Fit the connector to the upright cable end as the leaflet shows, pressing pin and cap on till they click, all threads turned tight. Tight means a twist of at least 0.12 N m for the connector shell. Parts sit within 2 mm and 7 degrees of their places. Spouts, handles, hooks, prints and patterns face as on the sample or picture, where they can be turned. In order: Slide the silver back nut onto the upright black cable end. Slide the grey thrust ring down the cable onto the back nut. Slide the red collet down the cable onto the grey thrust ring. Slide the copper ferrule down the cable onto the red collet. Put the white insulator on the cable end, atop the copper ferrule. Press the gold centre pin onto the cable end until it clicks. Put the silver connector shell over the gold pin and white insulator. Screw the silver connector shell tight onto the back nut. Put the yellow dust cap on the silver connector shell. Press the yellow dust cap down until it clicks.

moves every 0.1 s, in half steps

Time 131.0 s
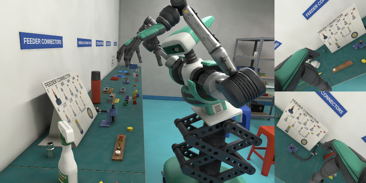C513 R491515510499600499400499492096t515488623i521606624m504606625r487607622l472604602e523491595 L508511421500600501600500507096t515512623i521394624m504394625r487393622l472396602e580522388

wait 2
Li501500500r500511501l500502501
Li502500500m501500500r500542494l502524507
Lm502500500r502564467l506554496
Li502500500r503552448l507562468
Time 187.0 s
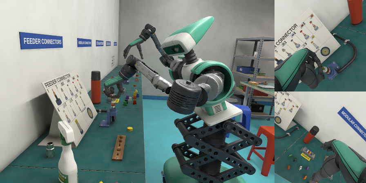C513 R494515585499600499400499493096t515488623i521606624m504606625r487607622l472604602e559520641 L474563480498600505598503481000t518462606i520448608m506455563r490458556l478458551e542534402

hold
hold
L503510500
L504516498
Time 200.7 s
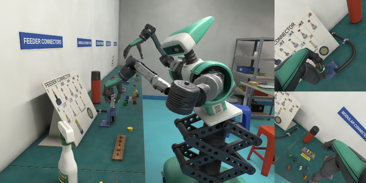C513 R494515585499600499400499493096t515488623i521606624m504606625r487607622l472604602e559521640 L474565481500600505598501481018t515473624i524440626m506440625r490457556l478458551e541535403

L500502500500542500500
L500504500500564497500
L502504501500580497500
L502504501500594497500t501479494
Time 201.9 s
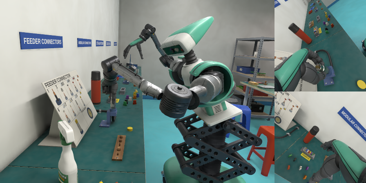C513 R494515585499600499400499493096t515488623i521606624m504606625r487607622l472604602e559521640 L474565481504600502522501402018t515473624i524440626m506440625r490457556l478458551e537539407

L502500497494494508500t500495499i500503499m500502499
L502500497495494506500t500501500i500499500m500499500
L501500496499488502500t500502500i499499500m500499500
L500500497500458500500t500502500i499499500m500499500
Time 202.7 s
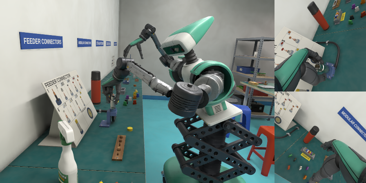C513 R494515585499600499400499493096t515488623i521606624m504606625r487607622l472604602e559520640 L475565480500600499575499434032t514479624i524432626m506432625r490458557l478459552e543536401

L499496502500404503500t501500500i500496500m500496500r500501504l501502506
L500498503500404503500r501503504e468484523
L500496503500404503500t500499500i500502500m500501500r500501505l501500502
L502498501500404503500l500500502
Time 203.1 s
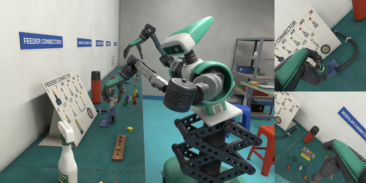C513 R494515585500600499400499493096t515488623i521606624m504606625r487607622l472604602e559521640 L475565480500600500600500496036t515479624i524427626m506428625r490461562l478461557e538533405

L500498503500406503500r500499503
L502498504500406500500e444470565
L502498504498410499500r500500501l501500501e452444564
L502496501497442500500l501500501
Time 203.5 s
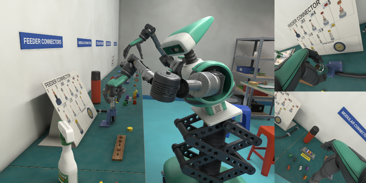C513 R493515585499600499400499493096t515488623i521606624m504606625r487607622l472604602e559520641 L474565481500600501582500557035t515478624i524428625m506429625r490460565l478461559e527527417

L501498498497476500500
hold
hold
L500500500500502500500t500497500i500502500m500503500e502488497
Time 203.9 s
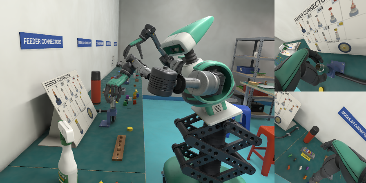C513 R493515585500600499400499493096t515488623i521606624m504606625r487607622l472604602e559520641 L474565480500600500575500566035t515478624i524428625m506429625r490460566l479461559e526526420

L500500500500504500500t500495500i500505500m500505500e506482492
L500500497500506500500t500495500m500505500e506484495
L501498498500508500500t500495500i500505500m500505500e509486492
L501500498500512500500t500496500i500505500m500505500e509488492
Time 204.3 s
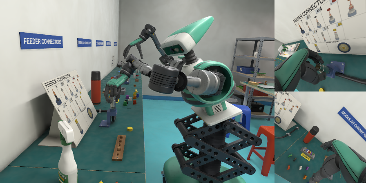C513 R493515585499600499400499493096t515488623i521606624m504606625r487607622l472604602e559520641 L474565480500600500578500563025t515474625i524433625m506434625r490460566l479461559e527522419

L500500500500522500500t500499500i500501500m500501500
L498502499500554497500t501489497i499504499m500504498r500500499l500500499
L500502500500586497500t502476491i498509496m500509495r500500497l500500497
L500502497500604497500t503469487i498514495m500513493
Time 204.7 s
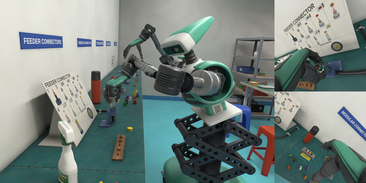C513 R493515585500600499400499493096t515488623i521606624m504606625r487607622l472604602e559521641 L474565481501600500592500540020t516472624i523436625m506437625r490460566l479461559e533523411

L500502497500610497500t501471488m500513494r500500497
L498502499501612498500t501469487i498515495m499515494r500500497l501499498
L498502499501612498500l501499498
L500502497501610498500t500470487r500500497l501499498
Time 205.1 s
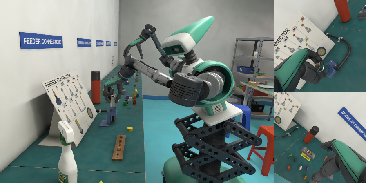C513 R494515585499600499400499493096t515488623i521606624m504606625r487607622l472604602e559521641 L475565481500600499590499456017t518470624i523437624m505437624r490460561l479460555e543528401

L498502499501610496500t499472489i499513496m500513495r500500497l500500498
L498502499501610496500t498475490i499512496m501512495l500500498e479516514
L498502499502612497500t498477491m501511495r500499497l500500498
L500502500501612498500t498478492i498510497m501510496l500499498
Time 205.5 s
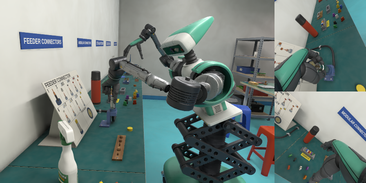C513 R494515585499600499400499493096t515488623i521606624m504606625r487607622l472604602e559521640 L474565480500600499534499406018t517470624i524437625m506437624r490460558l479460553e540532403

L500502500501612498500t498480493i498509497m500509496
L500502500500612497500t498481494i498508498m500509497r500499499e433502570
L500502500501612496500t498482494l500499499e433486580
L500500500498612496500r500498499
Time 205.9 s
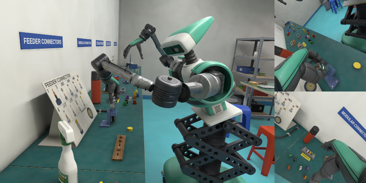C513 R494515585499600499400499493096t515488623i521606624m504606625r487607622l472604602e559521640 L474565480499600500458500409018t516470624i524437625m506436625r490459557l478459551e528533416

L500500500498604496500
L500500500498568499500t499481494i499509497m500510496
hold
hold
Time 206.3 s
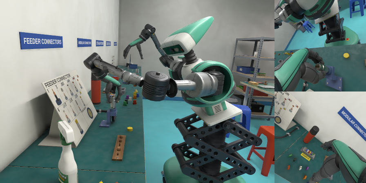C513 R493515585500600499400499493096t515488623i521606624m504606625r487607622l472604602e559521640 L474565480499600501420500440018t515470624i524437625m506436625r490457556l478458551e521532428

L500500500498500499500
hold
hold
L500500500500496500500t500485495i498506498m500508497
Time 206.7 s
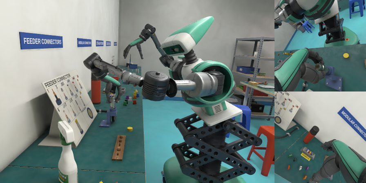C513 R494515585499600499400499493096t515488623i521606624m504606625r487607622l472604602e559521640 L474565480500600500420500440018t515470624i524437625m506436625r490457556l478458551e520532428

L500498500500486500500t500495498i499502499m500503499e507494488
L500500500499450502500t500501500i500499500m500499500
L500500500500414503500t500501500m500499500
L501502498500392503500t500501500i500498500m500498500e560508413
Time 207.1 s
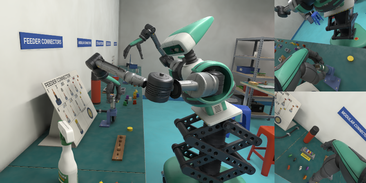C513 R493515585500600499400499493096t515488623i521606624m504606625r487607622l472604602e559521641 L474565480500600499444499417022t515472624i524436625m506435625r490457556l478458551e525532420

L501502498502388501500t500502500i500498500m500498500
L500500500502386501500t500503500i500497500m500497500
L500500500502386504500e569488434
L500498500502386504500m500499500
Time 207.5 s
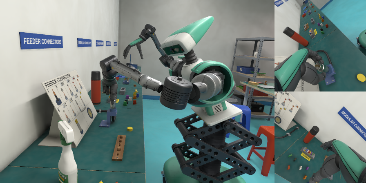C513 R493515585500600499400500493096t515488623i521606624m504606625r487607622l472604602e559521641 L474565480501600499520499402027t514475624i524433625m506432625r490457556l478458551e538532405

L502498501502388504500r500502502l500501501
L502498501500390503500i500499500r500503503l501503503
L500498500500390503500r500502506l500501504e509474494
L500496500500390503500t501501500m500499500l500501503
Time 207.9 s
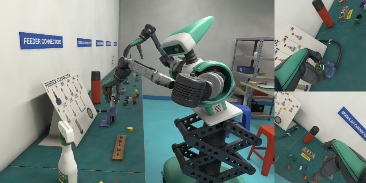C513 R494515585500600499400499493096t515488623i521606624m504606625r487607622l472604602e559521641 L474565480501600500583499444029t514475624i524432625m506431625r491460559l478460553e544527400

L500496500499388504500l500501506
L499496502499386504500r500500502e447472548
L500498503499386504500r500500502
L502498501500388503500r500500502
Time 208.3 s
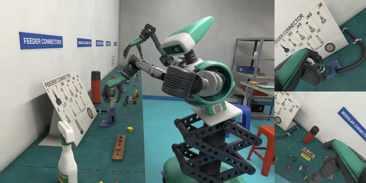C513 R494515585499600499400499493096t515488623i521606624m504606625r487607622l472604602e559520640 L474565480500600500600500509030t515476624i524431625m506431625r490460563l478461559e536522408

L502498501500392503500r500500502e437478578
L502498501499426502500r500500502
hold
hold
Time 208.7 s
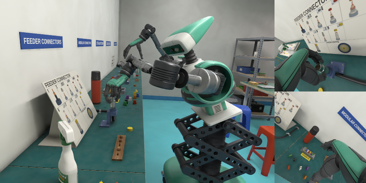C513 R493515585500600499400499493096t515488623i521606624m504606625r487607622l472604602e559520641 L474565480499600500575500566030t515476624i524431625m506430625r491460565l478461559e527519419

hold
L500500500498502499500t500499500m500502500
L502498501498506499500t500496500i499503500m500505500
L502498501500514500500
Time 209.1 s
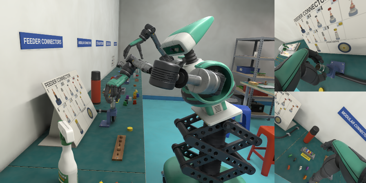C513 R493515585500600499400499493096t515488623i521606624m504606625r487607622l472604602e559520641 L474565480500600499577500564028t515475624i524432625m506432625r490460566l478461559e527519419

L500498500501524498500t500496500i500503500m500505500e514496481
L500502497500556497500t500496500i500503500
L500502497500588497500t500502500i500503500
L500502497500606497500t500494499i499501500m500503499e564518431
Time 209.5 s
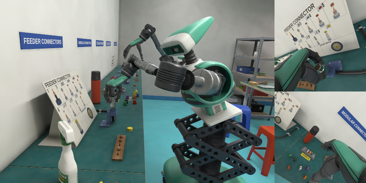C513 R493515585500600499400499493096t515488623i521606624m504606625r487607622l472604602e559521640 L474565481501600500595499532022t516473624i524436625m506436625r490460566l478461559e533520411

L500502497500610497500t501477493i499508498m499510496r500499498l501499498
L501502498501610498500t503463484i498515494m499516492r500500497
L500504500501610498500t503464484i498516494l501499497
L498502499501610498500t502467486i497517494m500516493r500500497
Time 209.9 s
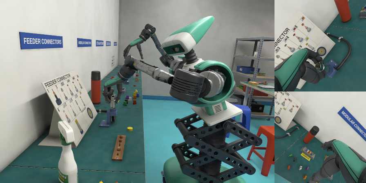C513 R494515585499600499400499493096t515488623i521606624m504606625r487607622l472604602e559520641 L475565480500600499590499457017t517470624i524436625m506438625r491460563l479460557e544525401

L500502500502608497500t501471488i498515495m500515494r500500497l500500498e502516497
L500502500501608496500t500474490i498514496m500513495l500500498
L502502501501610496500t500477492i498511497m500512496r499500497l500500498
L502502501501610496500t499481493i498509497m500510496l500499498
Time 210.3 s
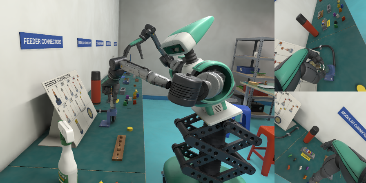C513 R494515585499600499400499493096t515488623i521606624m504606625r487607622l472604602e559520641 L474565480500600499545499410018t516470624i524436625m506438625r491460561l479460555e541529403

L502502501501610496500t499484495i498508498m500509497r500499497l500499498e439514555
L503502500500612497500t499486496i499507498m500507497l500499498
L503502500500612497500t499487496r500499498l500499498
L503500500500610497500e437496585
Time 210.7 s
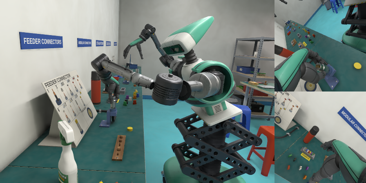C513 R493515585499600499400499493096t515488623i521606624m504606625r487607622l472604602e559520641 L474565480499600500460500408019t515471624i524436625m506437625r490459557l478459552e528531416

L501500498498604496500t500485495m500508497r499499499
L501500498497572498500t500482495i499508498m500509497
Lt501482494i498509497r500498499
Lt501481494m499510496
